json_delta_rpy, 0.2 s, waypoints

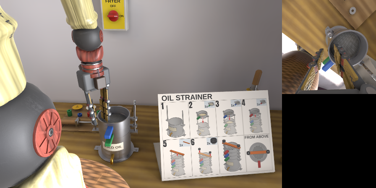R 392 70 951, 2 -2 -100, 82 -57 2, 32. Camera -84 -196 1301, 87 21 -44, 24 -97 0

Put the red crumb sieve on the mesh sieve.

{"arm": {"position": {"x": -0.3, "y": 0.4, "z": 55.7}, "rotation": {"roll": 0.3, "pitch": 0.3, "yaw": 8.9}}}
